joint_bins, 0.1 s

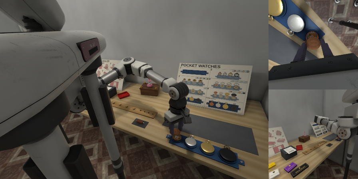R joints 46 103 96 107 79 81 8, 161 -478 63, 0 1 -100, -35 94 1, 43. Torso joints 584. Base. Camera -292 -298 548, 89 1 -45, -5 -99 -11

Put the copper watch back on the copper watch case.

129 127 129 127 129 127 128 92 128 128 128 128
